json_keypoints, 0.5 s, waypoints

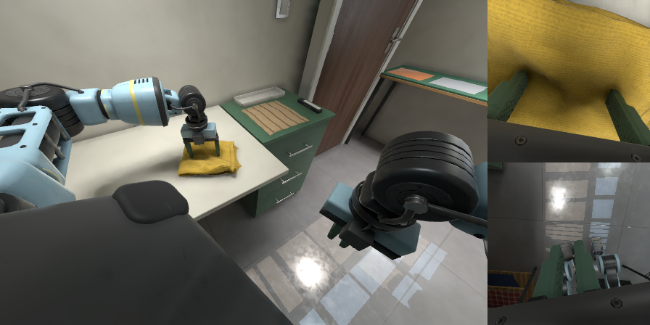R 424 -4 101, 8 1 -100, 0 -100 -1, 14. L 448 477 21, 0 -2 -100, 72 -69 2, 90. Base. Head 42 45. Camera 203 54 438, 52 47 -71, 67 -74 0
{"right": {"points": [414.4, -5.8, 221.0, 423.8, 12.4, 101.5, 424.0, -21.3, 101.2]}, "left": {"points": [447.3, 478.8, 140.8, 487.7, 438.8, 21.6, 407.9, 514.7, 20.0]}, "base": [0.0, 0.0, 0.000], "head": [0.734, 0.786]}

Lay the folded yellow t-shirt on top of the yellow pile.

{"right": {"points": [415.0, -4.8, 220.4, 424.5, 13.2, 101.0, 424.7, -20.5, 100.7]}, "left": {"points": [453.1, 460.4, 138.8, 488.8, 415.5, 19.9, 419.0, 500.6, 17.7]}}
